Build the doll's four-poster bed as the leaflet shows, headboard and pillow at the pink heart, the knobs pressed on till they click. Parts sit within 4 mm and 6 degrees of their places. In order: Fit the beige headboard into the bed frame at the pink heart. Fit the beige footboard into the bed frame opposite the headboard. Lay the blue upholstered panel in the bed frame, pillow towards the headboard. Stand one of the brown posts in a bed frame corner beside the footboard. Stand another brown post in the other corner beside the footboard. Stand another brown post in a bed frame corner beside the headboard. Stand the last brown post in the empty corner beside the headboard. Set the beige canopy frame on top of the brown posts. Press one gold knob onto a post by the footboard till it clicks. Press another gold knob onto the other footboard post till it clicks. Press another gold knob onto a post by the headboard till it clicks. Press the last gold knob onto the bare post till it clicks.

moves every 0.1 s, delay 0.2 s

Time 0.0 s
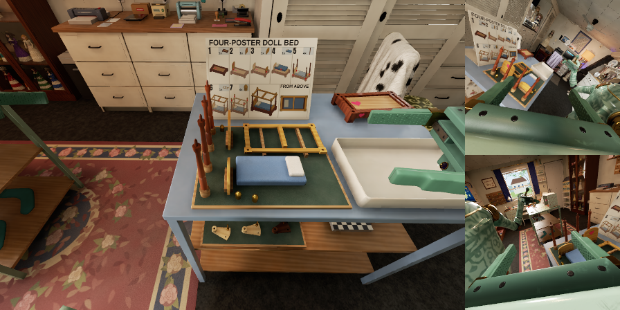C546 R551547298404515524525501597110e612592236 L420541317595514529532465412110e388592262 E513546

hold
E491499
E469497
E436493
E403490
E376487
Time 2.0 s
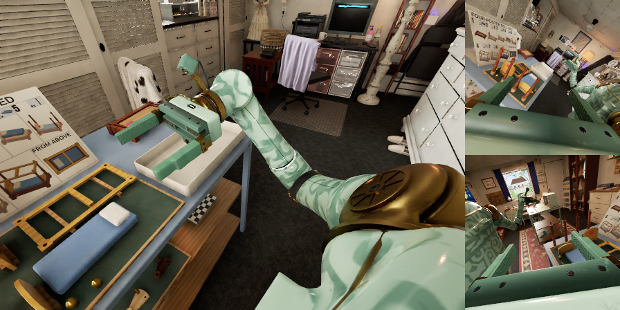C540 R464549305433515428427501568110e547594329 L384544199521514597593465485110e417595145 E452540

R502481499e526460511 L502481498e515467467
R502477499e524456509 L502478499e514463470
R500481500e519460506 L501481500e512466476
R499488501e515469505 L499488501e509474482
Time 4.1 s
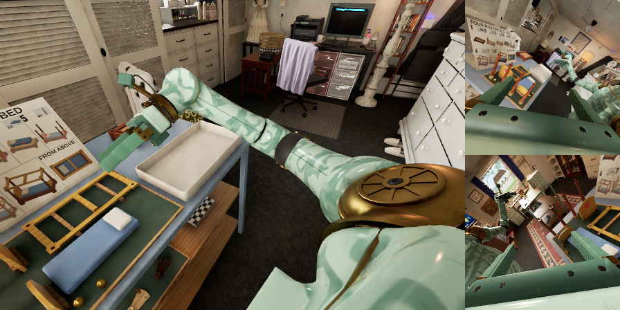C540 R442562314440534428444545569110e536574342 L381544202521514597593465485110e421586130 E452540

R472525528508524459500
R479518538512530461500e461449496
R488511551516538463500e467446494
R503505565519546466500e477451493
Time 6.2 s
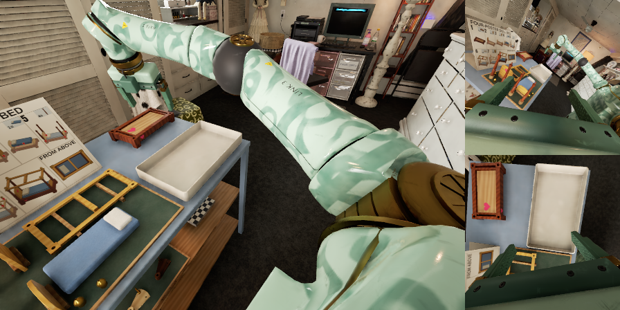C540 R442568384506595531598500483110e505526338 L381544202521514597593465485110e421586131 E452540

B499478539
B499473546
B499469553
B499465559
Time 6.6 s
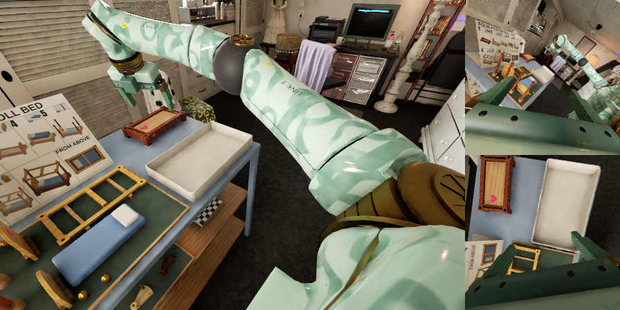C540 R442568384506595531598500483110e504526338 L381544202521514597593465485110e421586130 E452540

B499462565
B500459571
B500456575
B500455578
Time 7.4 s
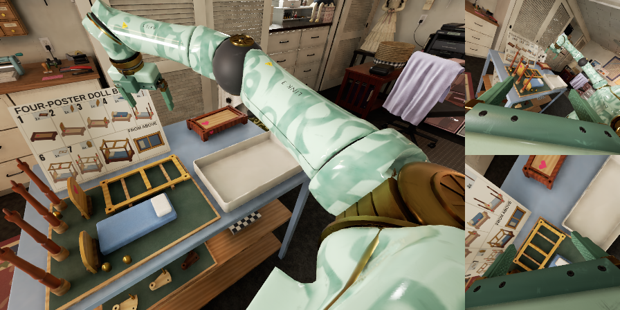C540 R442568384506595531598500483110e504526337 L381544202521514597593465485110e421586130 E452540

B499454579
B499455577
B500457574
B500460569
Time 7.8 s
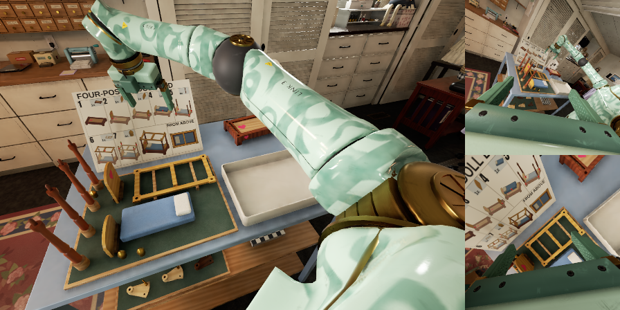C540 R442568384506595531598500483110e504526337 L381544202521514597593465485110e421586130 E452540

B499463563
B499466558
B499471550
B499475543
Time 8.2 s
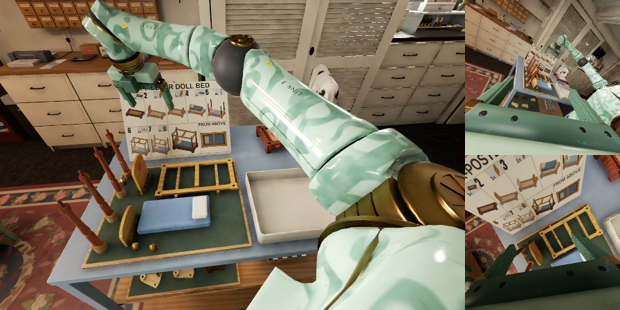C540 R442568384506595531598500483110e504526337 L381544202521514597593465485110e421586130 E452540

B499479535
B499484527
B500490518
B500495510
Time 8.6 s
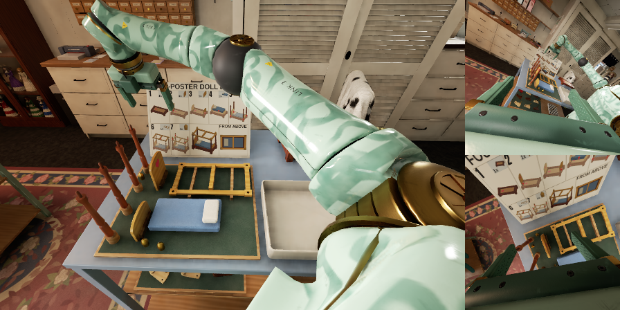C540 R442568384506595531598500483110e504526337 L381544202521514597593465485110e421586130 E452540

hold
hold
hold
hold
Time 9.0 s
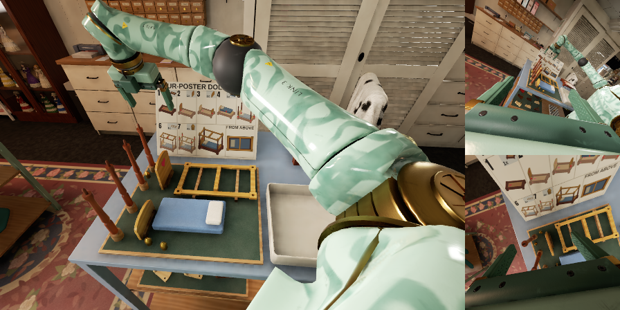C540 R442568384506595531598500483110e504526337 L381544202521514597593465485110e421586130 E452540

hold
hold
R501506497500500500460
R501513495500499500460
R501517495500498500460
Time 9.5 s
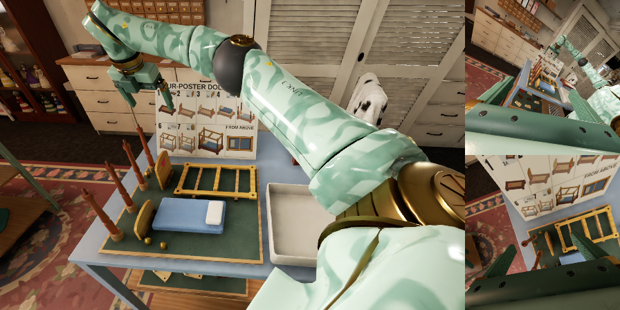C540 R442568384506595531598500483110e504526337 L381544202521514597593465485110e421586130 E452540

R501519495500497500462
R500526494500496500500
R500533494500496500500
R501542496500495500500
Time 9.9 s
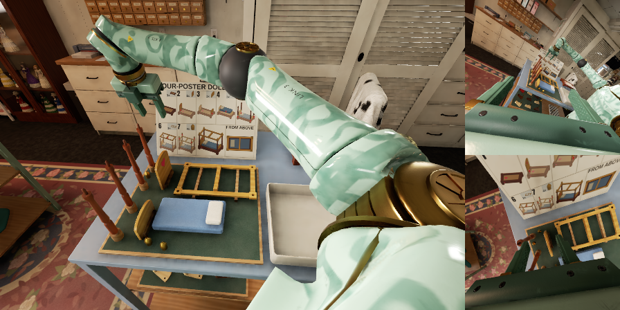C540 R442575382505595531599500485037e507529340 L381544202521514597593465485110e421586130 E452540

R500549498500495500500
R500550499
R500547499
R500537499
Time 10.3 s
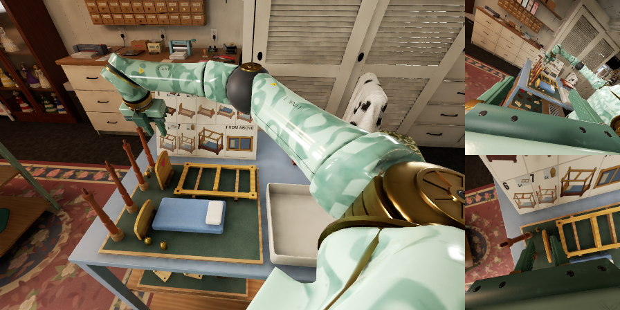C540 R442593380503595532600499492032e510539342 L381544202521514597593465485110e421586130 E452540

R500527500
R500518500
R501513500
R501507500
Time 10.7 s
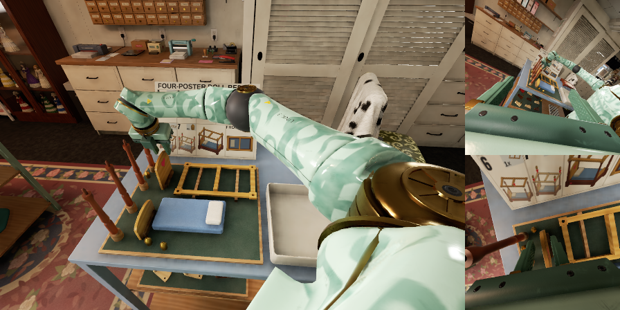C540 R442610380503595532600499493032e509548342 L381544202521514597593465485110e421586130 E452540

hold
hold
hold
hold
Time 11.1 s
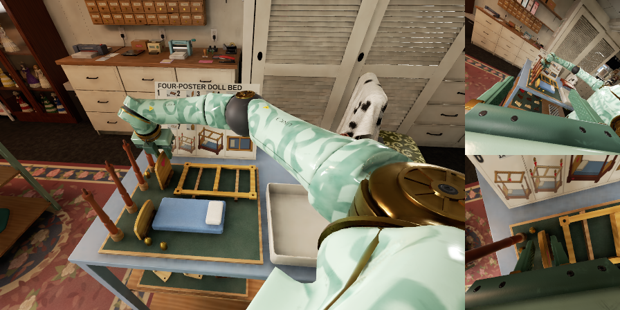C540 R442614380503595532600499493032e509550341 L381544202521514597593465485110e421586130 E452540

hold
hold
hold
R500499500500500500468
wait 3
R501495499
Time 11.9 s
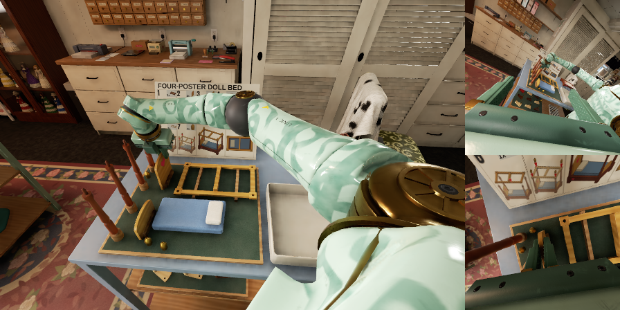C540 R442613380503595532600499493007e509550341 L381544202521514597593465485110e421586130 E452540

R501487499
R506479500
R515474501
R529477502
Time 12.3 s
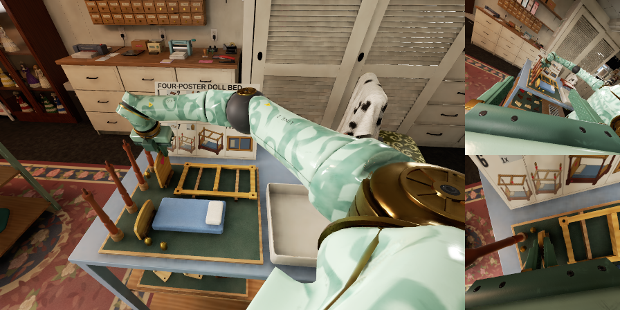C540 R443610380503595532600499493007e510549342 L381544202521514597593465485110e421586130 E452540

R543484503
R552492503500499500500
R555496504
R555498505
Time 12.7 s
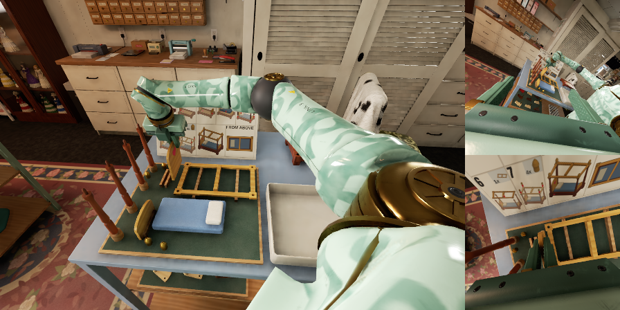C540 R457601381502595532600500493007e523543347 L381544202521514597593465485110e421586130 E452540

R555498506499499499500
R555497507
R555497508499499500500
R554498509
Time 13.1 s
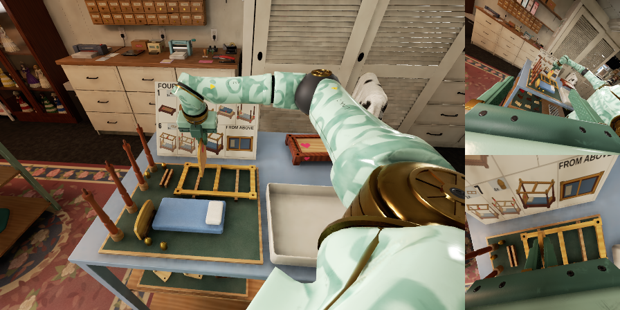C540 R480600383502595532600500495007e546542349 L381544202521514597593465485110e421586130 E452540

R554498511500499499500
R554497514500499499500
R553497515500499500500
R551497516
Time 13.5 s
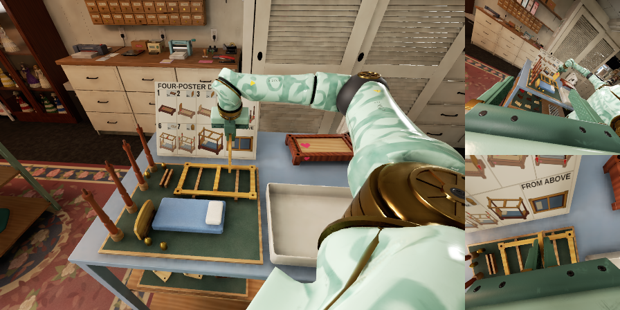C540 R504599387501595532600500497007e568542345 L381544202521514597593465485110e421586130 E452540

R550497519500499500500
R550497522
R549497524
R548497526501499499500
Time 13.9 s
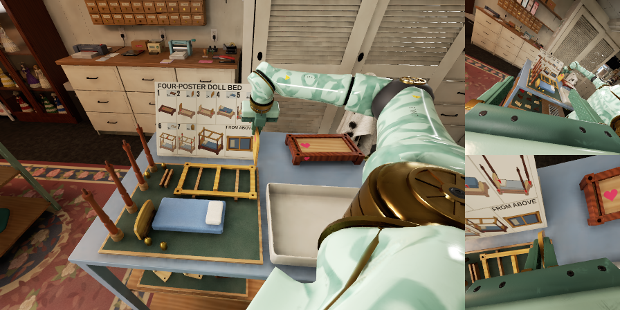C540 R526598395500595532600500499007e583542338 L381544202521514597593465485110e421586130 E452540

R546497528
R545497529500499500500
R545497529500499500500
R544499528
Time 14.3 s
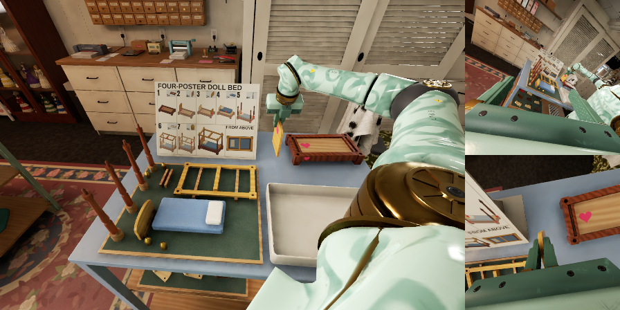C540 R546597407500595532600500500007e590542333 L381544202521514597593465485110e421586130 E452540

R541503526
R533507521
R520510513
R509509506
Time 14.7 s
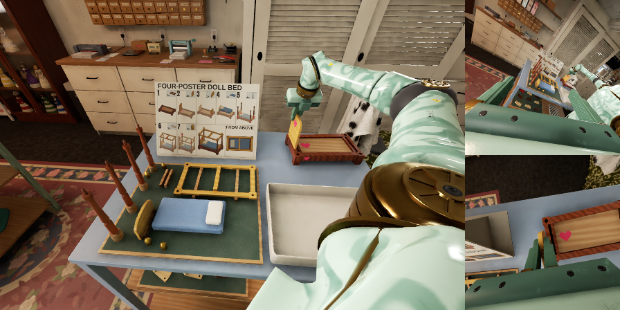C540 R565598418500595531600500501007e590542333 L381544202521514597593465485110e421586130 E452540

R502504502
R500501500
hold
hold
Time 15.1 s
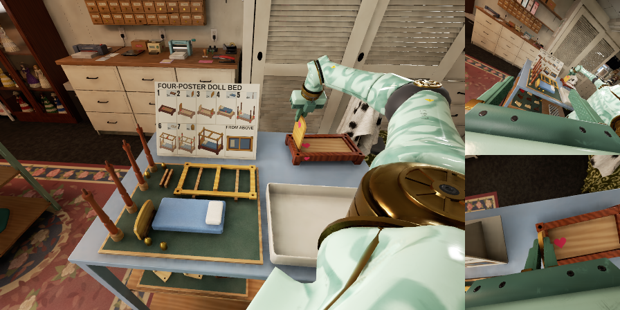C540 R569601421500595532600500501007e588543334 L381544202521514597593465485110e421586130 E452540

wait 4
R499500500
hold
R500500499
hold
hold
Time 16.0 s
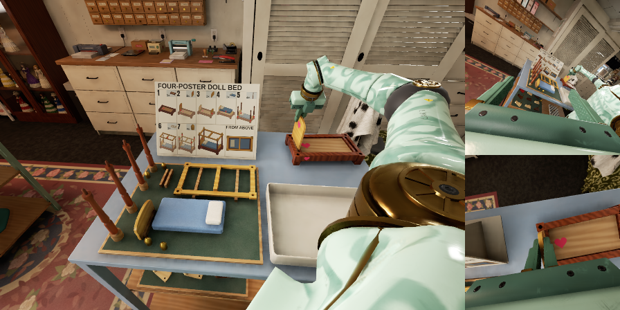C540 R568601421500595532600500501007e588543334 L381544202521514597593465485110e421586130 E452540

R500500498501499500500
R500501497502499500500
R500502497502499500500
R500503498
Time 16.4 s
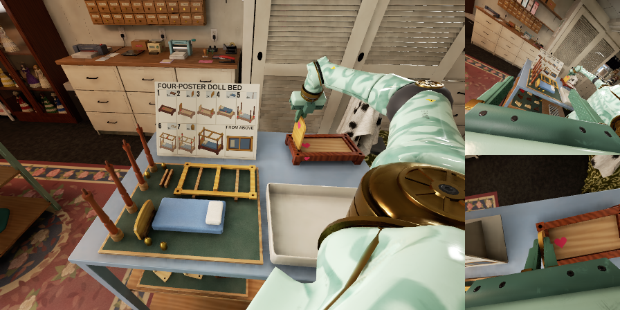C540 R568601421500595532600500501007e589543334 L381544202521514597593465485110e421586130 E452540

R500504499
R500505499
R500504499
R500499500
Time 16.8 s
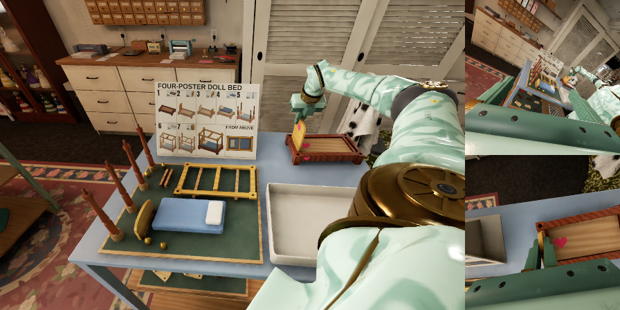C540 R568603420500594534600499502007e590543333 L381544202521514597593465485110e421586130 E452540

hold
hold
hold
hold
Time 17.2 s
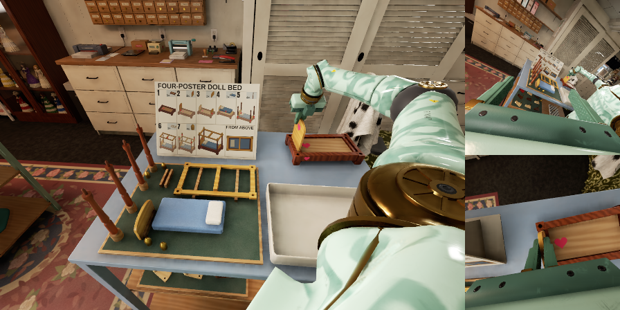C540 R568603420500594534600499502007e590543333 L381544202521514597593465485110e421586130 E452540

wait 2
R500500500499501500500
R500500501499502500500
R499500501
R499500500
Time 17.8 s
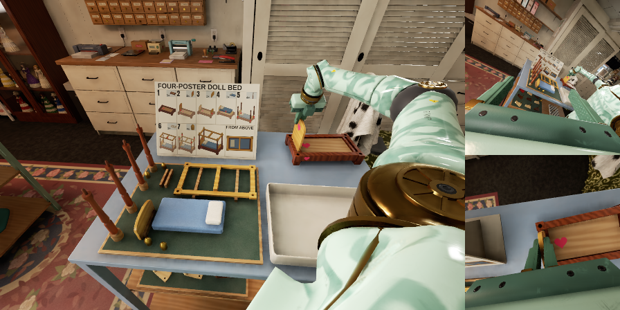C540 R568603420500594534600499502007e590543333 L381544202521514597593465485110e421586130 E452540

R498500499
R499501500
R500502500
R501504500
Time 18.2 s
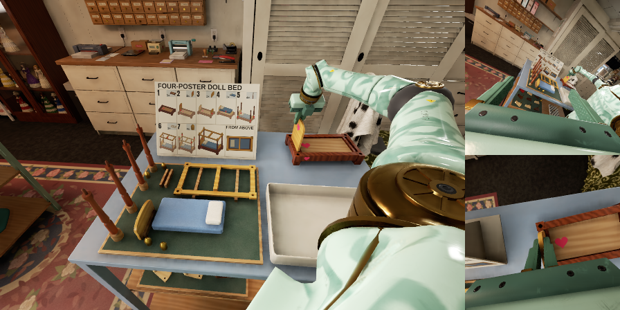C540 R568603420500594533600499500007e589543334 L381544202521514597593465485110e421586130 E452540

R502506500500500500500
R502508500
R500500500
hold
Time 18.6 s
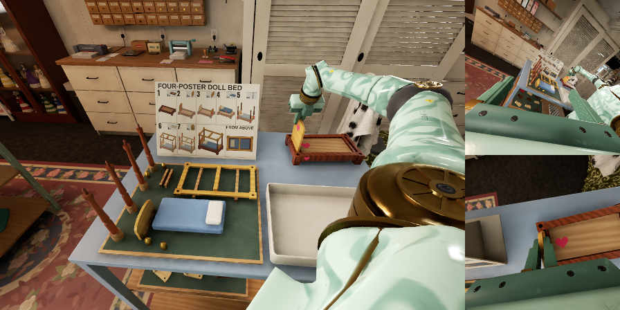C540 R568603421500594533600500500007e589543334 L381544202521514597593465485110e421586131 E452540

hold
hold
hold
hold
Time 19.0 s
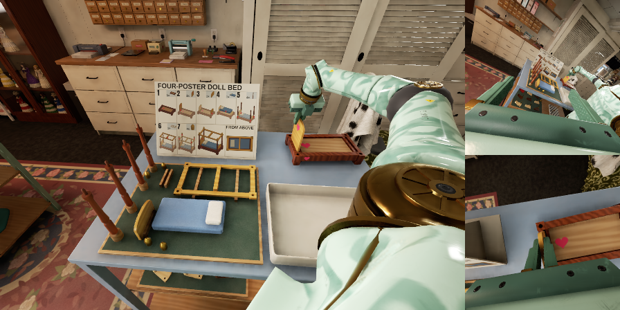C540 R568603420500594533600499500007e589543334 L381544202521514597593465485110e421586130 E452540

R501500500
R502500500
R504500500501500500500
hold
R503500500
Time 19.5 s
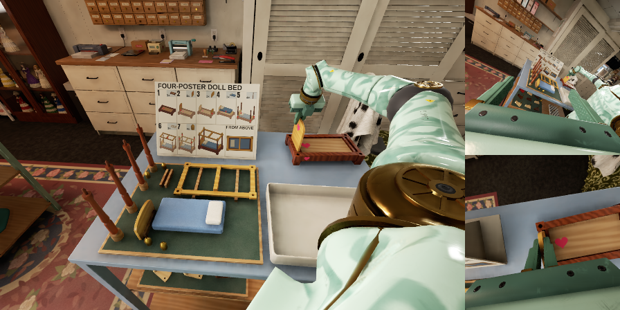C540 R568603420500594533600500501007e589543334 L381544202521514597593465485110e421586130 E452540

R502501500
R503501500
R502502500
R501503500
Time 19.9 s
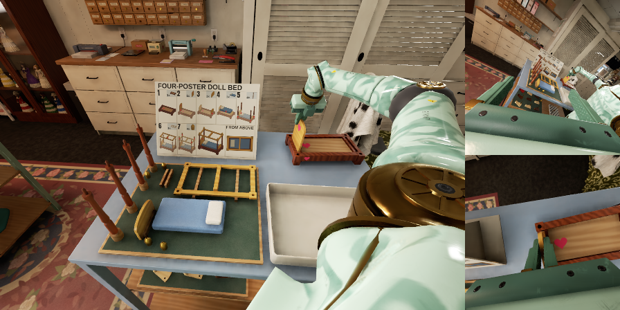C540 R569604420500594534600500501007e590543333 L381544202521514597593465485110e421586130 E452540

R500505500
R499505500
R499505500
R499505499
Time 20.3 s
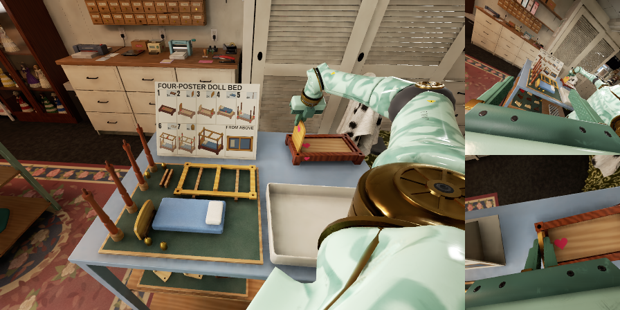C540 R569605420500594534600500501007e590543333 L381544202521514597593465485110e421586130 E452540

R500505499
R500505500
R500504500
R500503500
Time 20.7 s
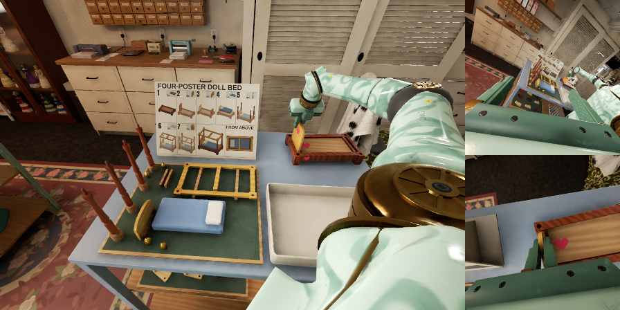C540 R569608420500594534600500500007e589543334 L381544202521514597593465485110e421586130 E452540

hold
hold
R500501500500500500525
hold
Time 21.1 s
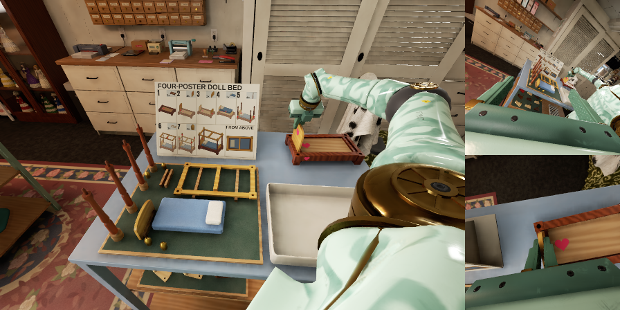C540 R569609420500594534600499500007e589544334 L381544202521514597593465485110e421586130 E452540

hold
hold
hold
R500493499
R500484499
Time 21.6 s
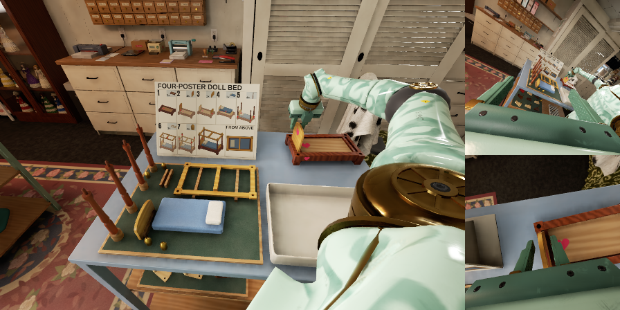C540 R569609420500594533600499500032e589544334 L381544202521514597593465485110e421586130 E452540

R494474498
R485468497
R471475494
R457488491
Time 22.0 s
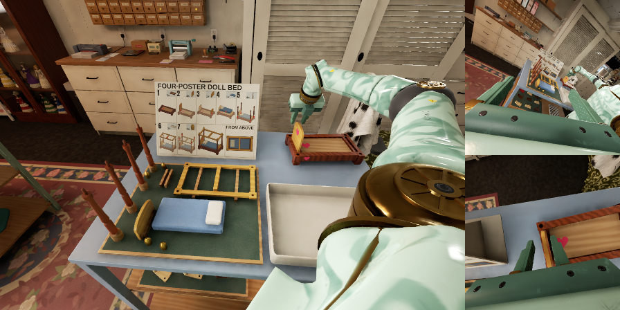C540 R567603420500594534600500501032e590543333 L381544202521514597593465485110e421586130 E452540

R449497490
R448502489
R448503488501501500500
R449503487
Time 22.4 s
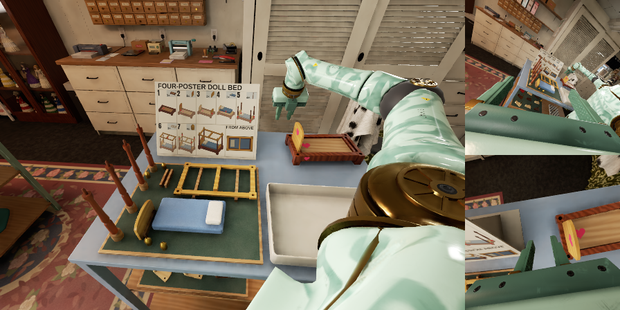C540 R548596416501594534600499500032e587543336 L381544202521514597593465485110e421586130 E452540

R449504485
R449504484500501501500
R449503483501501501500e476500511
R450503481501501500500e475499510
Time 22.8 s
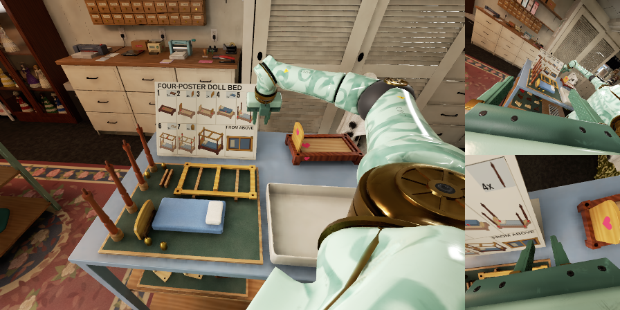C540 R525598410501594535600499499032e578544341 L381544202521514597593465485110e421586130 E452540

R452503479501501500500
R452504478
R453504476501500500500
R454504474501500500500
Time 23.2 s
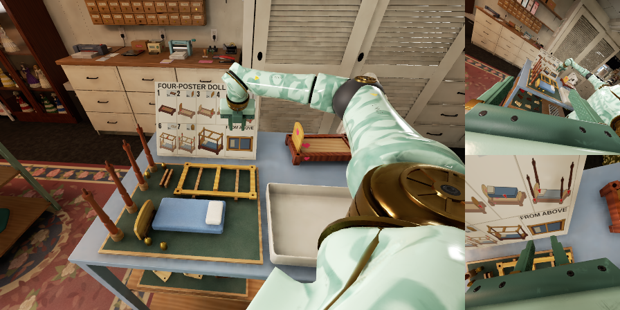C540 R504600402501593536600500497032e567544345 L381544202521514597593465485110e421586130 E452540

R455503472501501500500
R457503469
R459503466501501501500
R461504465
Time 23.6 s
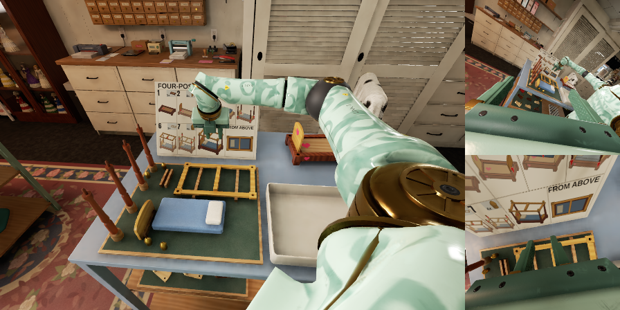C540 R484601391502593538600499496032e553546348 L381544202521514597593465485110e421586130 E452540

R463504462501501500500
R466504459e467496499
R469503458e467491497
R472503456500501500500e469492496
